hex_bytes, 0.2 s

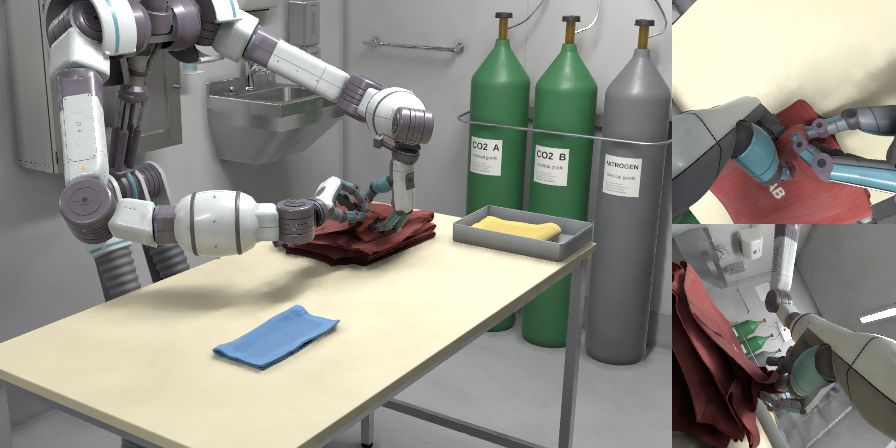R 55 634 2180, 72 48 50, -2 -70 71, 0, tips 22 47 154, 31 64 155, 6 63 155. L 84 658 2227, -63 62 47, -50 -78 37, 34, tips 21 -31 153, 30 -85 155, 6 -85 155. Base. Camera 764, 0 29 96, 100 0 0

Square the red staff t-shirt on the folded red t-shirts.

8007CE80C800800800FFF8008008008008008008008008007F880F8237B9811817B6D800800800800800800800800800800800800
